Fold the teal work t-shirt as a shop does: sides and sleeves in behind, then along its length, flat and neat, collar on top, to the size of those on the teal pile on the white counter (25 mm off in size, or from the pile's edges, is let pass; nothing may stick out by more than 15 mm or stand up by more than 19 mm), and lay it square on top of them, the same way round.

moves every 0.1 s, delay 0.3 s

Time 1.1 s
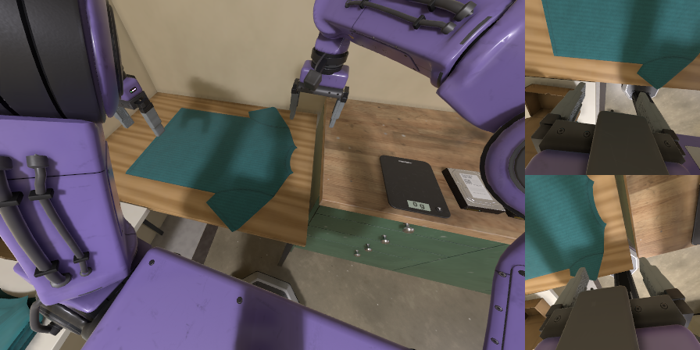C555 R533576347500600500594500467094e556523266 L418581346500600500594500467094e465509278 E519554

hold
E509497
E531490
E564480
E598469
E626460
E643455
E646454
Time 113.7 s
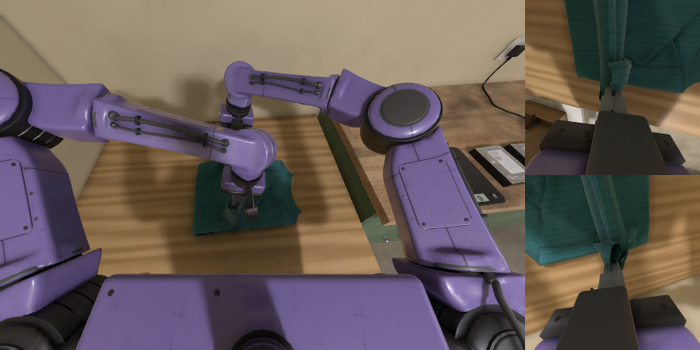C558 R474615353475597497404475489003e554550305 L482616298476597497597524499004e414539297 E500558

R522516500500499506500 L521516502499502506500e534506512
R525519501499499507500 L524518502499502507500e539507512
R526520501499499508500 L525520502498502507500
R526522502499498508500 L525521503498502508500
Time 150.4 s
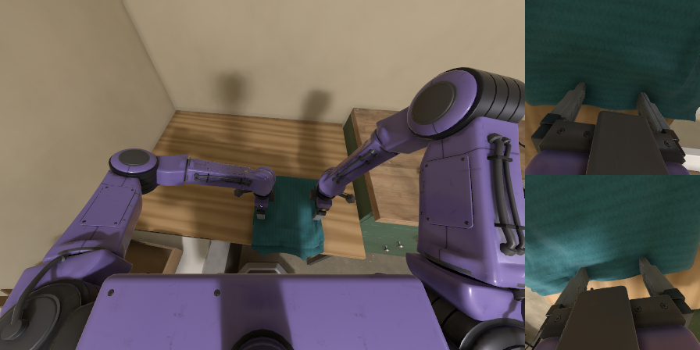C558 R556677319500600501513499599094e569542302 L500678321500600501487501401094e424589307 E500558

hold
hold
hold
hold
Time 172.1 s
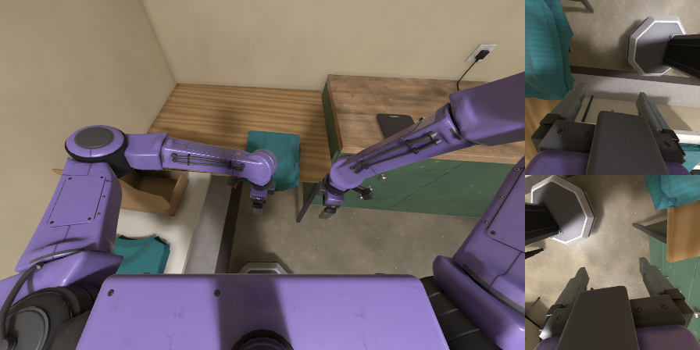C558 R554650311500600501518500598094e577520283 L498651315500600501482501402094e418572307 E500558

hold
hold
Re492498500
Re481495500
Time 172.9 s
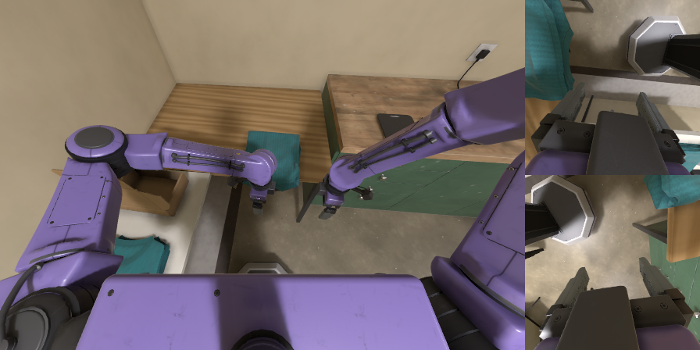C558 R554650310500600500518500598094e575519282 L498651315500600500482501402094e418572307 E500558

Re475497498
Re477498498
Re478499498
R499501502502499500500 L499501502502499500500
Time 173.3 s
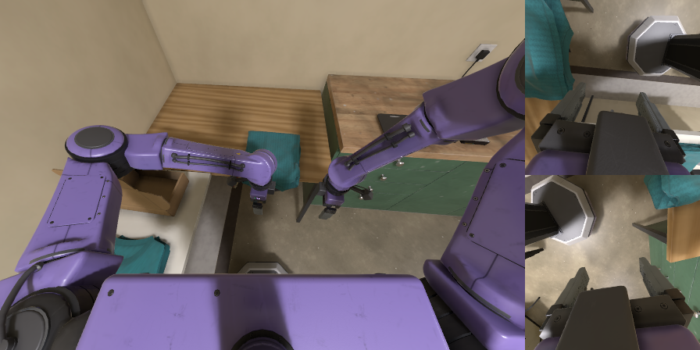C558 R554650310500600500518500598094e565517282 L498651315500600501482501402094e418572307 E500558

R498503505506499500500 L498502504506499500500
R497506508509498500500 L497504506509498500500
R497507510511498501500 L496505508511498501500
R496508511512497501500 L495506509512497501500
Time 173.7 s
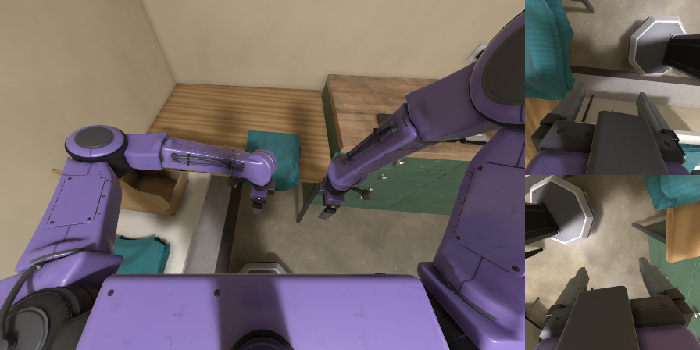C558 R554651311500600503517497598094e557516282 L498651316500600503483503402094e418572307 E500558

R495509511514497501500 L495506510514497501500
R495510512515497501500 L494507510515497500500e501501500
R494511512516497501500 L494508510516497500500e500504500
R494512513517497501500e491515514 L493509510517496501500
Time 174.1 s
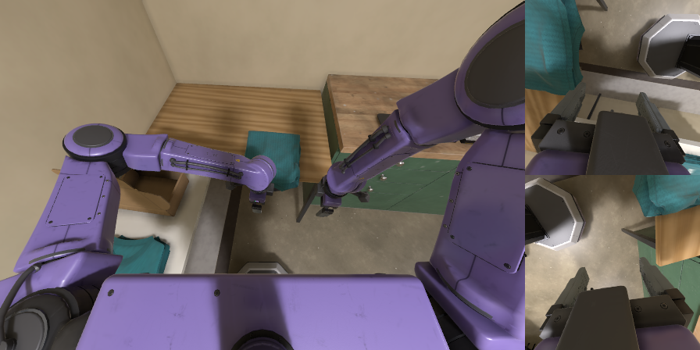C558 R553653314499599514515486598094e556518283 L497653318499599515485514402094e418571307 E500558

R493513513518496500500e489518517 L494510511517496501500
R494512513519496500500e487521520 L494510511518496501500
R493513513519496501500e485526520 L494512511519496501500
R492513512519496501500e487530520 L493512511520496501500
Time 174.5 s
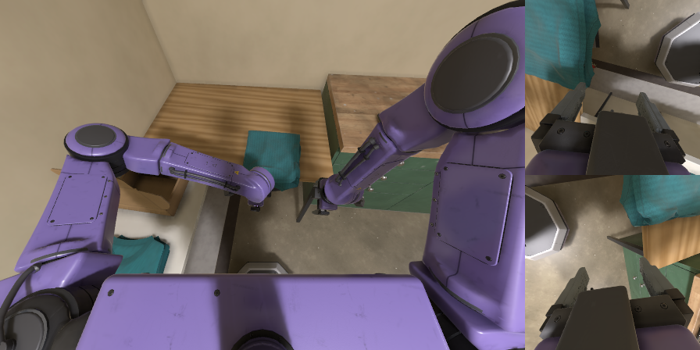C558 R551656319497594533511468594094e553521286 L495655322498594533489533406094e418571307 E500558

R492514512520496501500e493535523 L493512511520496501500
R492514511521495501500e499539525 L493512511520496501500
R492514511521495501500e501543524 L494513510520496501500
R492514510521496501500e500548522 L494514510520495501500
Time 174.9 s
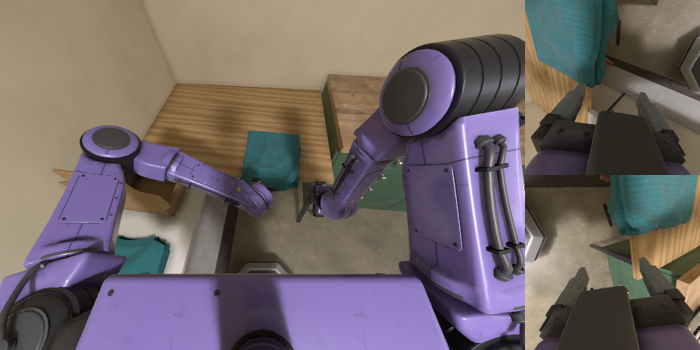C558 R548662323495585553507448585094e548530293 L492660326495584553493553415094e422573308 E500558

R492515510521496501500e499550520 L494515509521495501500
R492515508521496501500e500552518 L494515509521495501500
R492514508521496501500e498553514 L494515508521496501500
R492514507520496501500e498552510 L495515508520496501500
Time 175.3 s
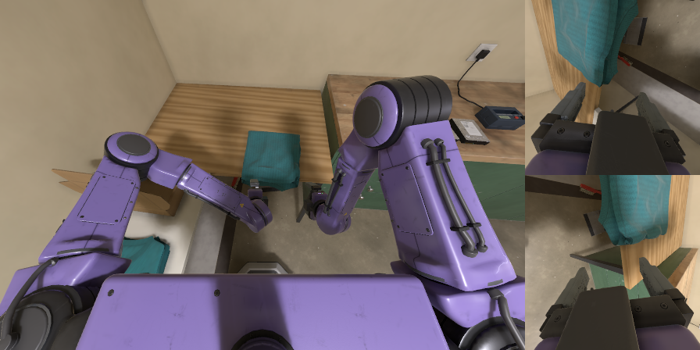C558 R545667327490569571503429570094e548543301 L490664329491570571497571430094e427578308 E500558

R492514506520496501500e495552506 L495515507520496501500
R492514505519496501500e496551503 L495515506519496501500e512523495
R492513504519496501500e497550500 L495515505518496501500e511536488
R491513503518496501500e498548497 L496515505518496501500
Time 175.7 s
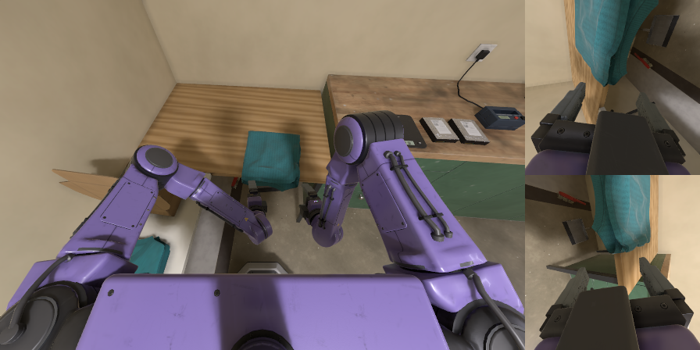C558 R542672330485548587500413548094e547566307 L488670333485547587499588452094e435591307 E500558

R492513502518497501500e499546495 L496516504518496501500
R492512502517497501500e499543493 L496515504517497501500
R493511501516497501500e501539492 L497514503515497501500
R494511501514497501500e497536490 L497513503514497501500
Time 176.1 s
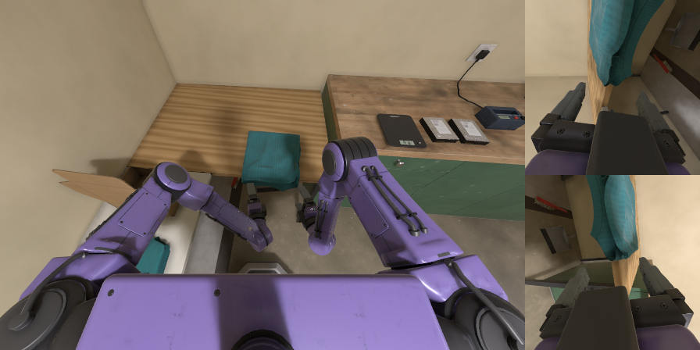C558 R539677331481528594499404528094e546582306 L486676335480527594500596472094e439603303 E500558

R494510500513497501500e498532490 L497513502513497501500
R494509500512497501500e498528490 L497512502512498500500
R494508500511498500500e500525490 L497510502511498500500
R496506500508499500500 L498507502508499500500
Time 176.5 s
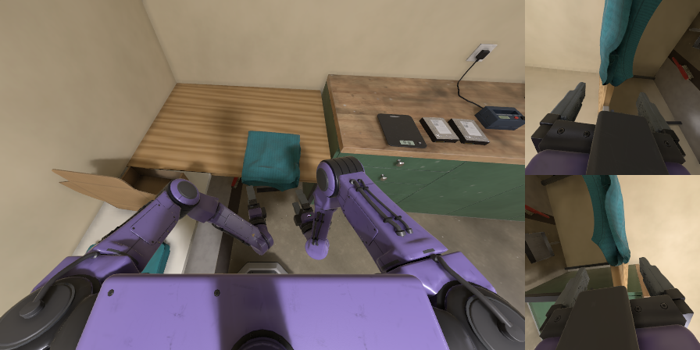C558 R537681332478512597500401512094e546593304 L485680336477512597500599488094e442611298 E500558

R498503500504499500500 L499504501
hold
R500500500
hold
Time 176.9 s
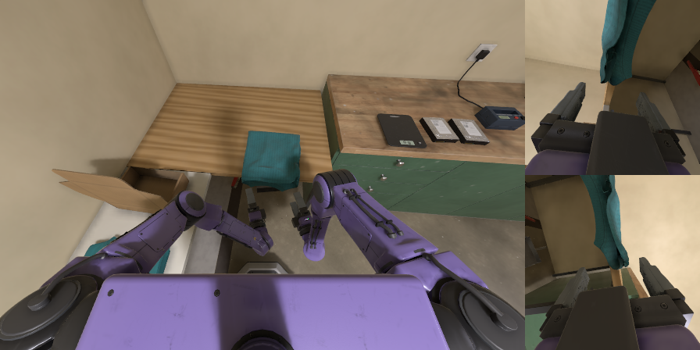C558 R536683332475500597500400500094e545602300 L484683337475500597500600500094e445619292 E500558

hold
R499500502 L499500502
R498500506 L499500506
R497500510 L498500510
R497500514 L497500514
R496500516 L496500516
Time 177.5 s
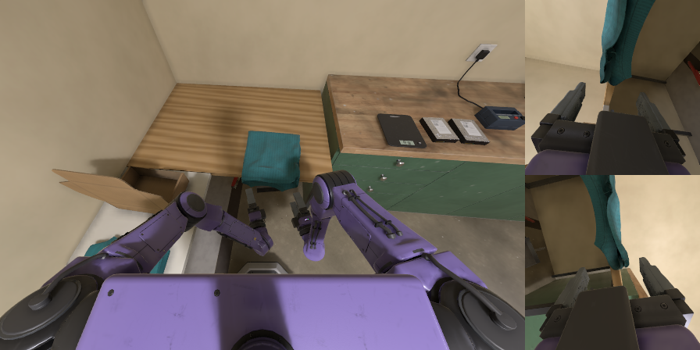C558 R535683332475500597500400500094e546602300 L484683337475500597500600500094e446619293 E500558

R496500518 L496500518
R495500519 L497500519
R495500521 L497499521
R495500522 L497500521
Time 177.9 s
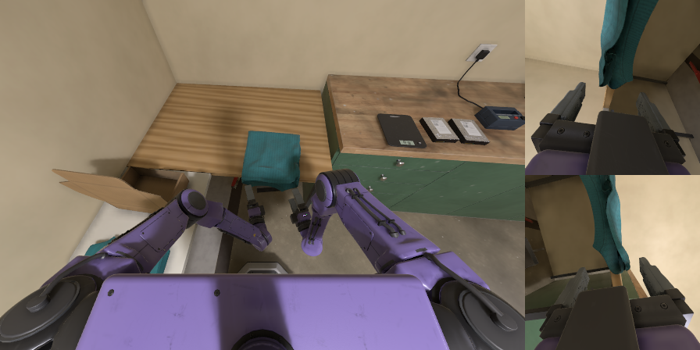C558 R534683337475500597500400500094e547602301 L483684342475500597500600500094e447617294 E500558

R495500522 L496500522
R495500521 L497500521
R495500521e509498502 L497500520
R496500519 L498500517
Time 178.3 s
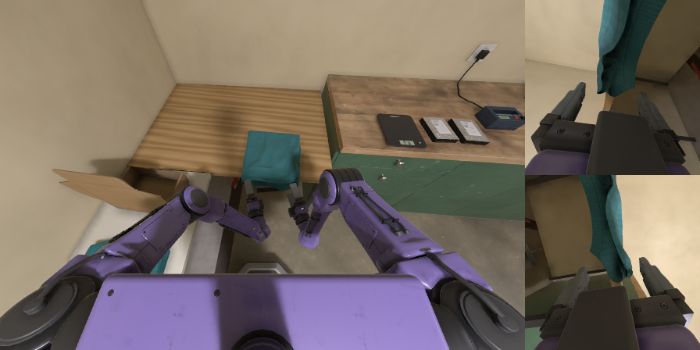C558 R532684345475500597500400500094e550600302 L482684350475500597500600500094e449614295 E500558

R496499516 L498499516
R498499511 L499499511
R499500506
L500500502
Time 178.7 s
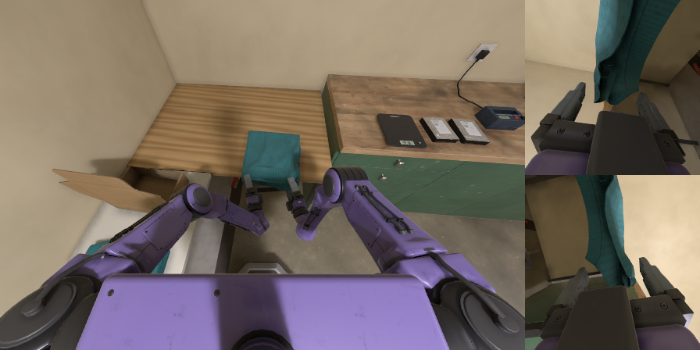C558 R531684351475500597500400500094e552600303 L481683355475500597500600500094e450613296 E500558

hold
hold
hold
hold
hold
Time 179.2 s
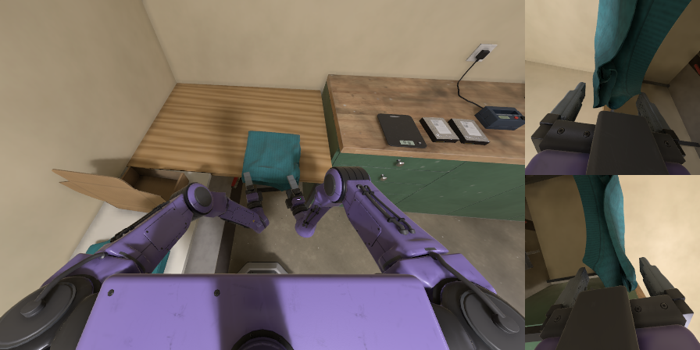C558 R531684353475500597500400500094e553600303 L481683358475500597500600500094e451612296 E500558

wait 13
R500498500500500500488 L500499500500500500488
R500497500500500500474 L500498500500499500474
R500496500 L500497500
R500496500500500500486 L500496500500500500490
R500496500 L500496500500500500490
R500496501500500500490 L500495500500500500490
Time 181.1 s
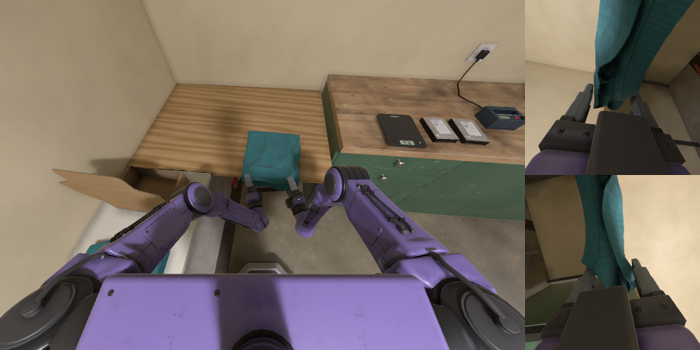C558 R531683353475500597500400500068e553600303 L481683358474500597500600500068e451612296 E500558

R500495502500500500486 L500495501500500500490
R500495502500500500490 L500495501500500500490
R500496502500500500490 L500496501500500500490
R500496501500500500490 L500497501500500501490
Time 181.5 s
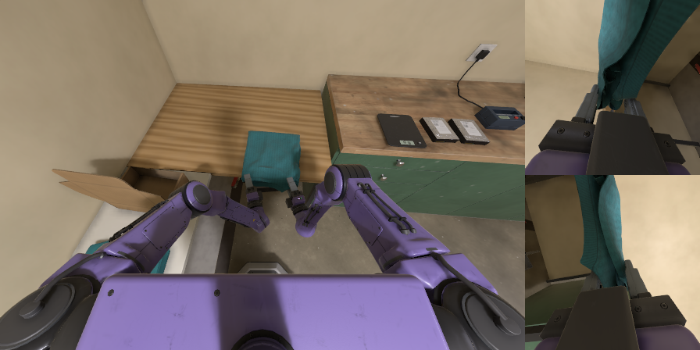C558 R531682354475500597500400500040e553598303 L481682358474500597500600500048e451611297 E500558

R500496501500500500490 L500497501500500501490
R500496502500500500492 L500497501500500500490
L500497501500500500490
L499498501500500500497
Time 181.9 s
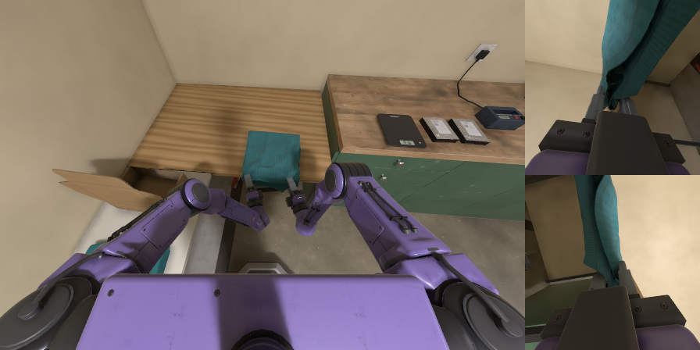C558 R531680354475500597500400500020e553596304 L481680358474500597499600500028e450610298 E500558

hold
R500500500500500500492 L500500500500500500492
R500500500500500500492 L500500500500500500492
L500500500500500500495
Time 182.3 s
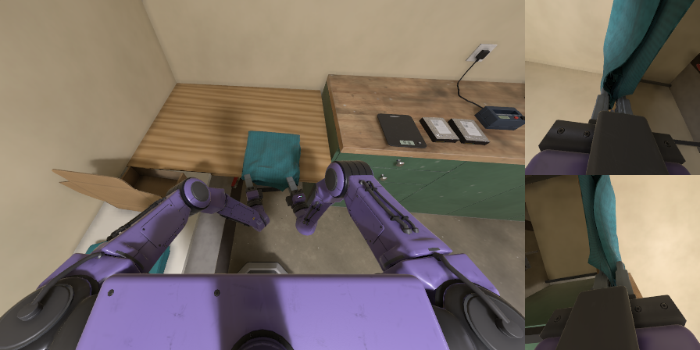C558 R531679355475500597500400500016e553596304 L481679359474500597499600500017e450609298 E500558

L500500500500500500495
hold
hold
hold
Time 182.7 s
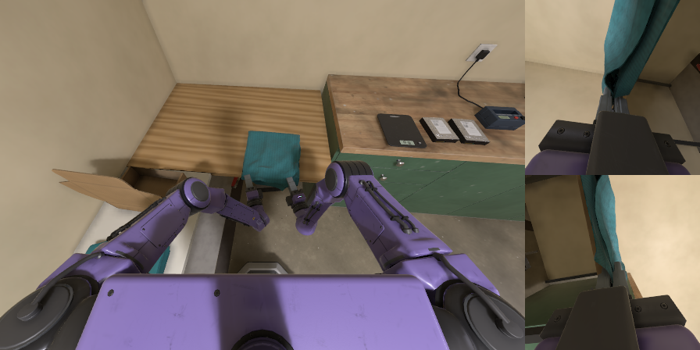C558 R531679355475500597500400500009e553596304 L481679359475500597500600500008e450609298 E500558

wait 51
R500498500497500501500 L500498500497500500500
R500495500494500501500 L500495500494500500500e491489508
R500492500490501501500 L500491500490500501500
R500490500488500501500 L500489499488500501500
R500487500486500501500 L500488500486500501500
R501486500484500501500 L500487500485500501500
R500484500482500502500e520458505 L500485501483500502500
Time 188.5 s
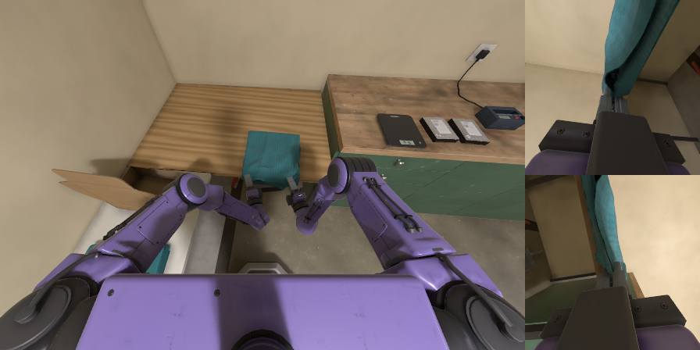C558 R531677355475507597501400508009e555589306 L481677358475508596499600492008e447603302 E500558

R500483501481500502500e523454503 L499483500481500502500e485463512
R500482501480500502500e524453500 L500482501479500502500
R500482501479500502500e525452496 L500482500479500502500
R500480501479500502500 L500480501479500502500
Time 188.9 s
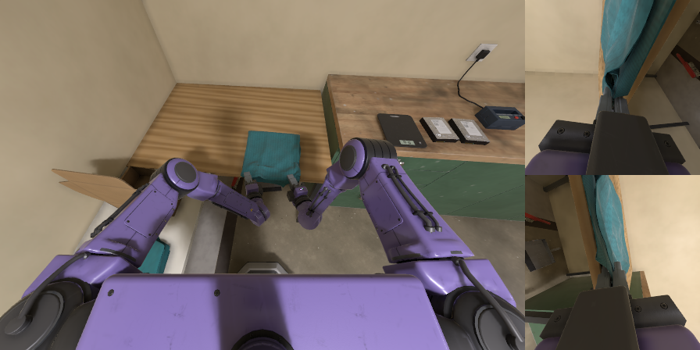C558 R531674355475523594502403524009e559579308 L481674358475522594498597477008e444595305 E500558

R499480500479500502500 L500480501478500502500
R500479501478499502500 L500478501478500502500
R499478501478499502500 L500478501478499502500
R500478501478500502500 L501478501478500502500
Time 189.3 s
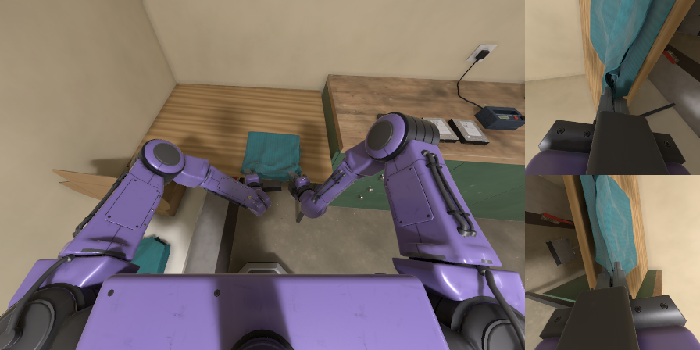C558 R531667355474544586505411546009e567562307 L481667359474543586495589454008e438582309 E500558

R500477501478500502500 L500477502478500502500
R500477501478500502500 L500476502479500502500e487481498
R500476501479499502500 L500475502480500501500
R499476501481499501500 L501476502481500501500
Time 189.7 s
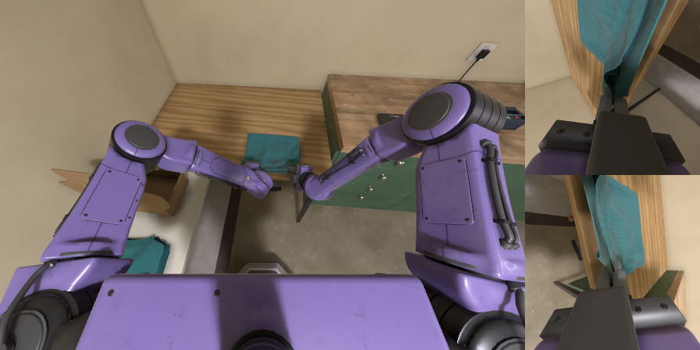C558 R531660356473563573507426567009e573547302 L481660359472563572494574433008e434570309 E500558

R500476501483499501500 L501476502483500501500
R500478501485500501500 L500479501485500501500
R500480501488500501500 L500480501488500501500
R500485501491500501500 L499485501490500501500
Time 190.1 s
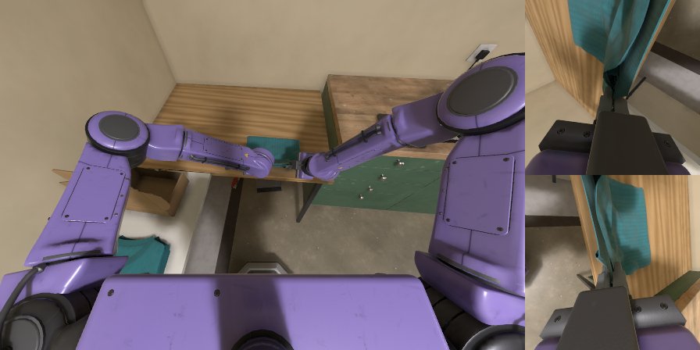C558 R531651356471579553508447584009e574533295 L482651360471580553492553416008e429564308 E500558

R500489500493500500500 L500488501493500501500
R500493500
L500497500498500500500
hold
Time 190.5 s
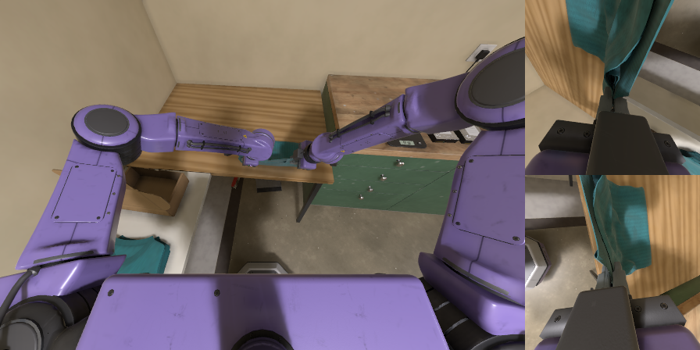C558 R531645357470585543509458590009e573529293 L482645360470585542492542410008e429561308 E500558

hold
R500500500
hold
hold
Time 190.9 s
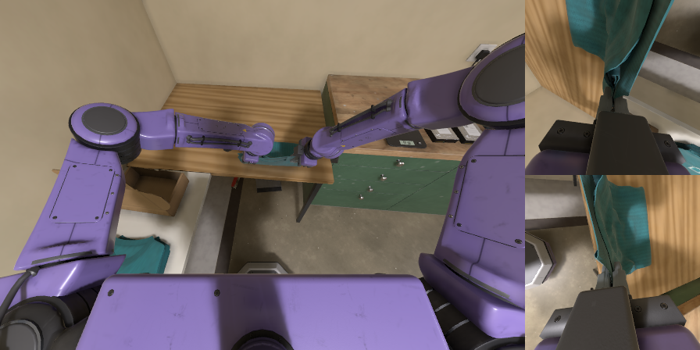C558 R531644357470587540509461592009e571528292 L482644360470587539491539408008e429560308 E500558

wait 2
R500495500496499501500 L500494500497500501500e500501500
R500489501493499501500 L501488501494500501500e501500500
R500483502491499502500 L501482501491500501500
R500480501491500501500 L500480502490500501500
R500479501491500501500 L500479501490500501500
R500477501491500501500 L500478501490500501500
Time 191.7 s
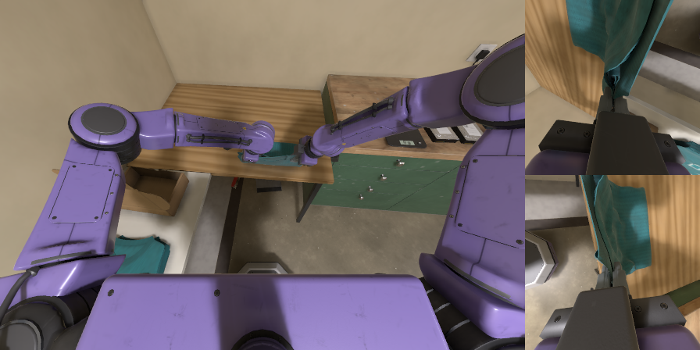C558 R531642357469588537509464593009e571527291 L482642361469588537491536407008e429560308 E500558

R500476502491500501500e492492493 L500476501491500501500
R501475502492500501500e492491493 L500475502492500501500
R501475502492500500500e493492493 L500475502493500501500
R500473502493500500500e497493494 L500473502494500501500
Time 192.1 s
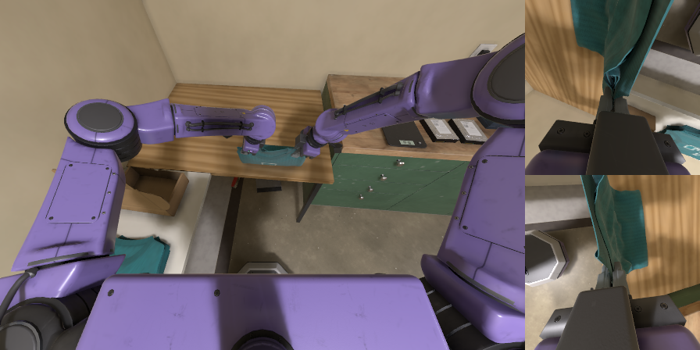C558 R531635357468591527509474596009e570524289 L482635361468591527491525404008e430558308 E500558

R500473501493500500500e498493494 L500472501494500501500
R500472501494500501500e498493493 L500472501494500501500
R500472501495500501500 L500472501494500500500
R500472500495500501500 L500472501495500500500
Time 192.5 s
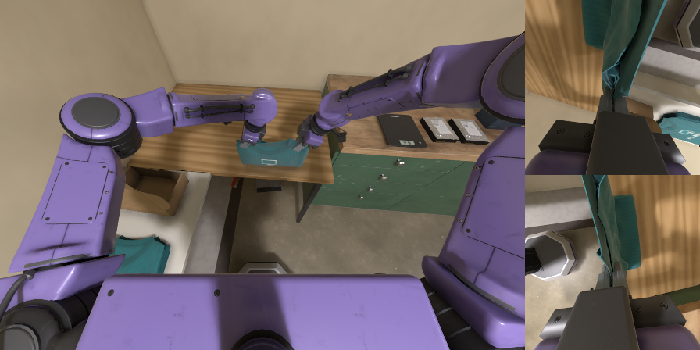C558 R531626358467593519509483598009e568521286 L482626362467592519491517402008e432555307 E500558

R500472500495500500500 L500472500495500500500e504491497
R499472499496500500500 L500472499496500501500e505491497
R499472498496500500500 L500472497496500501500e504491497
R499472497497500501500 L499473497496500501500
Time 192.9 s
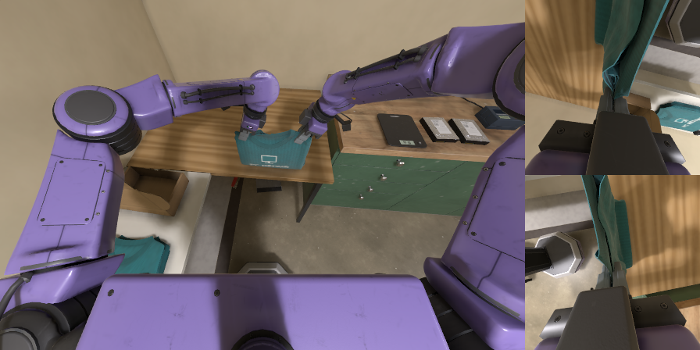C558 R531616358466593512510491599009e567518283 L482616362467593512490510401008e434550306 E500558

R499473496497500501500 L499473496
R499475495497499500500 L499474495497500500500
R499475494497499500500 L499475493497500500500
R499476493 L499476492497500500500
